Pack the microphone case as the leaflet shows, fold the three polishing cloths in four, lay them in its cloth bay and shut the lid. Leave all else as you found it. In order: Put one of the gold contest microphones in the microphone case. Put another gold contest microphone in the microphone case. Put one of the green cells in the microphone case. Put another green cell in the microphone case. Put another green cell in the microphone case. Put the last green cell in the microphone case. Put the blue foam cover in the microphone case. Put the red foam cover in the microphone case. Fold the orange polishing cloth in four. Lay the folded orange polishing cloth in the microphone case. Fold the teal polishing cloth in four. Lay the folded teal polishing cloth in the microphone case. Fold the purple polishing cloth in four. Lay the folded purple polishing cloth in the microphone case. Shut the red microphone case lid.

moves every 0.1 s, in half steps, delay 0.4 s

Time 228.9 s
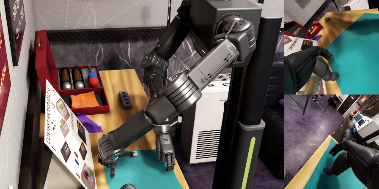C528 R529724529501600498522498402043t513512604i520567605m505568605r491534556l482533550e517664624 L478724517500600501522501402043t512489604i520433605m505433605r492466556l482467550e531627488

hold
Rt501500501 Lt501500500
hold
hold
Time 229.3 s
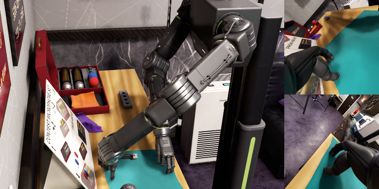C528 R529727529500600498522498402043t512511604i520567605m505568605r491534556l482533550e518665624 L478726517500600501522500402043t512489604i520433605m505433605r492466556l482467550e531629489

R501504502 L501502502
Rt500503500i500498500m500497500 L501504502t501497501i500502501m500502501
Rt500505500i500496501m500495500 Lt500495500i500505500m500504500
Ri500496501m500495500 Lm500504500
Ri500495500m500495500 Li500506500m500505500
Rt501505500i500494500m500495500 Lt500495500i500505500m500504500
Ri500493500m500495500 Li500505500m500504500
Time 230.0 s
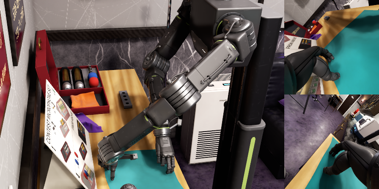C528 R529727529500600499522499402042t512511605i520566605m505566605r491534556l482533550e518665623 L478726518500600500522500402043t512489605i520434605m505433605r492466556l482467550e531630489

Rt500505500i500494500m500495500 Lt500496500i500505500m500504500
Rt500506500i500493500m500495500 Lt500495500i500505500m500504501
Rt500506500i500493500m500495500 Li500505500m500504501
Rt501507500i500494500m500495500 Lt500495500i500505500m500504500
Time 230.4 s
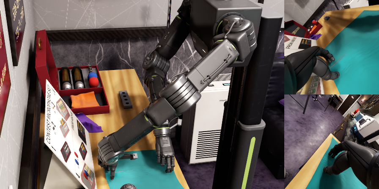C528 R529727529500600499522499402035t512512605i520560606m505560605r491534556l482533550e518665623 L477726518500600500522500402034t512486604i520439605m505439605r492466556l482467550e531630489

Rt501508500i500493500m500495500 Lt500495500i500506500m500505500
Rt501508500i500493500m500495500 Lt500494500i500506500m500505500
Rt501509499i500493499m500495500 Li500506500m500504500
Rt500509499i500492499m500495500 Lt500494500i500506500m500505500
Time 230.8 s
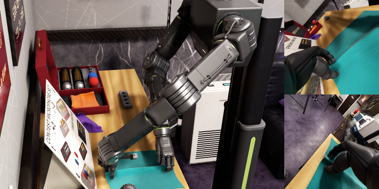C528 R529726529500600499522499402025t512515605i520552606m505554605r491534556l482533550e518665623 L477726518500600500522500402026t512483605i520445605m505443605r492466556l482467550e531630489

Rt500508500i500493499m500495500 Lt500493500i500506500
Rt500507500m500494500 Lt500493499i500506499m500505500
Rt501507500m500494500 Lt500492499i500507499m500505500
Rt501507499m500494499 Lt500493499m500505500
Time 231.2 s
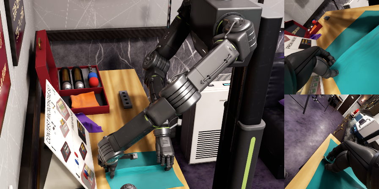C528 R529727529500600499522499402012t512522605i520544606m505548605r491534556l482533550e518665623 L478726517500600500522500402017t512480605i520451606m505449605r492466556l482467550e531630489

Rt502515496i498495498m499495497r500500499 Li499504499m500505500
Rt503526490i496490495m499491494r500500497l500500498 Lt500495500m500504500
Rt505534484i494486493m498487491l501500498 Lt500499500m500505500
Lt501493498i499503499m499502499
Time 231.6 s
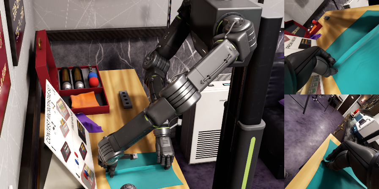C528 R529726529500600499522498402001t512526605i520539604m505541606r491534556l482533550e518665623 L478726517500600500522500402004t512474604i521458605m506455605r492466556l482467550e531630489

Rr500500498l501501498 Lt502482494i497508497m499507496r500500498l500499499
Rr500500498 Lt504472488i495513494m498511493l500500498
Rr500500498l500500498 Lt504470486i494514493m498513492r500500497l501500498
Rr500500498l500500498 Ll501500498
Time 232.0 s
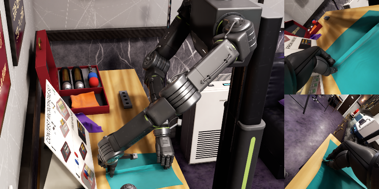C528 R529727529500600498522498402000t512530605i519539604m504540605r491534553l482533548e518665623 L478726518500600500522500402000t512473605i520460605m506460605r492466556l482467550e531630489

Rr500500498 Lt504470486r500500498l501500498
Rr500500498l500500498 Lm498513492r500500498l500500498
Rr500501498 Lr500500498l500500498
Rr500501498l500501499 Lr500500498l500500498
Rl500501499 Lr500500498
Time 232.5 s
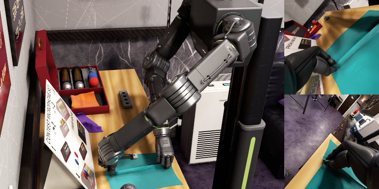C528 R529727529500600498522498402000t512530605i520539604m505540605r492534550l482534545e518665623 L478727517500600500522500402000t512471604i521461605m505460604r492466553l483467547e531630489

Rr500501499 Lr500500498l500499498
Rl500501499 Lr500499498
Rr500501499
L500502500l500499499
R502500503 L500498500r499499499
R502494503503500500500 L501492502
R502488503 L501488502
R502480503 L501480504498500501500r500499499
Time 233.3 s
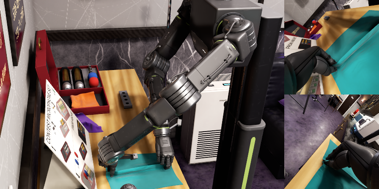C528 R529727529500600498522498402000t513530605i520539604m505540605r492536547l482535543e518665623 L478727518500600500522500402000t512471604i521461605m505460605r492465548l482466543e531630489

R502462513 L498462514
R499444523 L496442525t504470485
R498430528 L493428532
R496426530 L494424533
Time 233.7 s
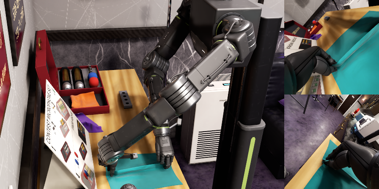C528 R529726529500600500522500402000t512530605i520539604m505540605r492536547l481535542e518665624 L478726517500600500522500402000t512470604i521461605m505460605r491465547l482465543e531629489

R496426530 L494424533e504450485
R496428530 L494424533
R498432531 L494426536
R495438538 L491434543e498466497
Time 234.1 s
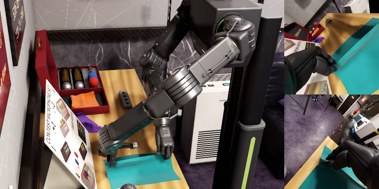C528 R528716532500600499522499402000t512530605i520539604m505540605r492536547l481535542e514664627 L477716521500600500522500402000t512470604i521461605m505460605r491464547l482465542e531622486

R491454553 L487450558
R486470569 L483468573
R482484582 L480480586
R481492590 L479490591
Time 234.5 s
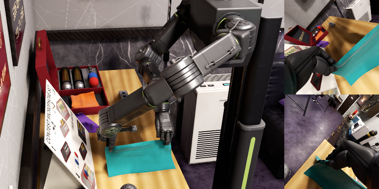C528 R527703537500600499522499402000t512530605i520539604m505540605r492536547l481535542e510661633 L476704527500600500522500402000t512470604i521461605m505460605r491464547l482465542e531612484

R480498593e484482588 L480494593
R480498593e488478590 L480496593
R482498592 L480496593
R482498592 L479496591
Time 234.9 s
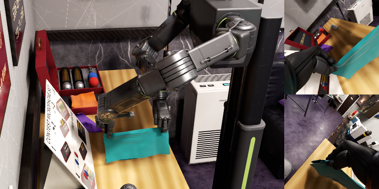C528 R525698549500600499522499402000t512530605i520539604m505540605r492536547l481535542e506659643 L473699539500600500522500402000t512470604i521461605m505460605r491464547l482465542e527609487

R480498593 L480496593
R481498587 L481496587
R487498561 L487496561
hold
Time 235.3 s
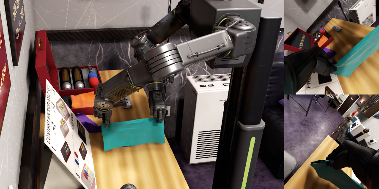C528 R521698565500600499522499402000t512530605i520539604m505540605r492536547l481535542e505656659 L470698556500600500522500402000t512470604i521461605m505460605r491464547l482465542e519608496

L500498507
R503500498
hold
hold
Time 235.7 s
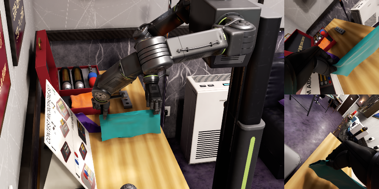C528 R518697579500600499522499402000t512530605i520539604m505540605r492536547l481535542e506651674 L467698569500600499522499402000t512470604i521461605m505460605r491464547l482465542e512607507

hold
hold
hold
R503500500
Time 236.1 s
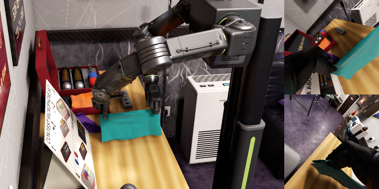C528 R518698579500600500522499402000t512530605i520539604m505540605r492536547l481535542e506651675 L467698569500600500522500402000t512470604i521461605m505460605r491464547l482465542e512607508

hold
hold
hold
hold
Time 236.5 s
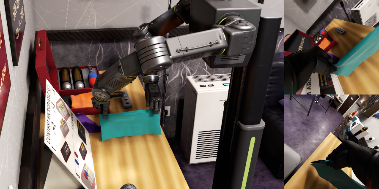C528 R518698579500600499522499402000t512530605i520539604m505540605r492536547l481535542e506651675 L467698570500600500522500402000t512470604i521461605m505460605r491464547l482465542e512607508

hold
hold
hold
hold
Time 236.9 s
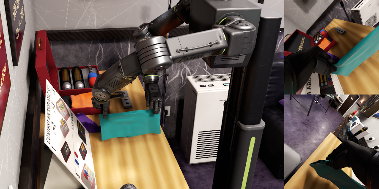C528 R518698579500600500522499402000t512530605i520539604m505540605r492536547l481535542e507651675 L467698569500600500522500402000t512470604i521461605m505460605r491464547l482465542e512607507

hold
hold
hold
hold
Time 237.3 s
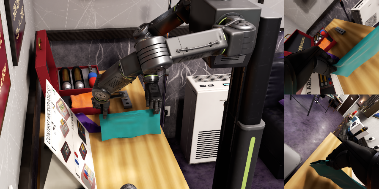C528 R518698579500600500522499402000t512530605i520539604m505540605r492536547l481535542e507651675 L467698569500600500522500402000t512470604i521461605m505460605r491464547l482465542e512607507

hold
hold
hold
hold
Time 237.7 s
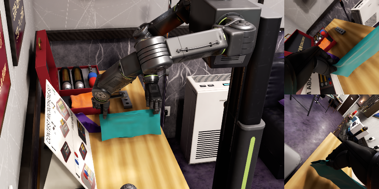C528 R518698579500600500522499402000t512530605i520539604m505540605r492536547l481535542e507651675 L467698569500600500522500402000t512470604i521461605m505460605r491464547l482465542e512607507

hold
hold
hold
hold
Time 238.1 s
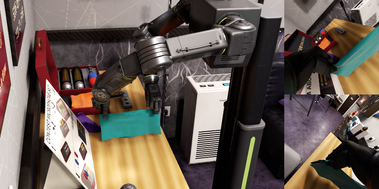C528 R518698579500600500522499402000t512530605i520539604m505540605r492536547l481535542e507651675 L467698569500600500522500402000t512470604i521461605m505460605r491464547l482465542e512607507

R506510488 L505508487
R509520474 L509518474
R513528464 L510526463
R513528459 L511530460
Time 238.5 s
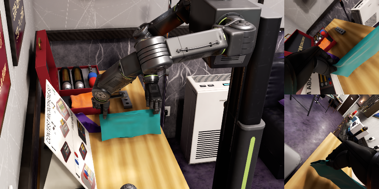C528 R518698579500600500522499402000t512530605i520539604m505540605r492536547l481535542e507651675 L467698569500600500522500402000t512470604i521461605m505460605r491464547l482465542e512607507

R512530462 L509530461
R512532465 L512532465
R513534466 L510532466
R513534466 L511534467
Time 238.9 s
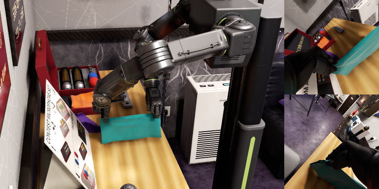C528 R519701575500600500522500402000t512530605i520539604m505540605r492536547l481535542e507653672 L468701565500600500522500402000t512470604i521461605m505460605r491464547l482465542e513609505

R512534465 L508534467
R510536466 L508534467
R511536467 L510534466
R511536467 L510534466
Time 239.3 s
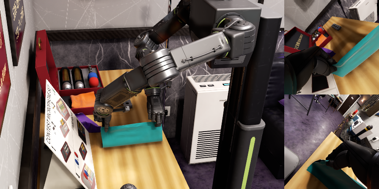C528 R520707568501600500522500402000t512530605i520539604m505540605r492536547l481535542e508657665 L469707559500600500522500402000t512470604i521461605m505460605r491464547l482465542e516614501

R511534467 L510534469
R512534465 L510534469
R512534465 L508534467
R511534467 L508532467
